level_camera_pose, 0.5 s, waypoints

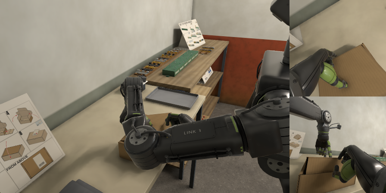R 83 521 743, -80 55 24, -28 -70 66, 11, tips 18 29 106, 17 67 108, 7 44 74, -10 40 66, -21 39 59. L -33 538 793, 48 88 -1, 81 -45 -39, 68, tips 16 8 123, 15 -106 124, 7 -44 74, -10 -41 66, -21 -39 59. Base. Camera 638, -1 44 90, 100 2 0
R521630436420555524472430566011t500500500i500500500m500500500r500500500l500500500 L492635448548588499581455461068t500500500i500500500m500500500r500500500l500500500 B500500500

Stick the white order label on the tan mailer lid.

R522622466437577507449452571011i501499499m500500499r500501499 L493638448526596510588480457067t499499500
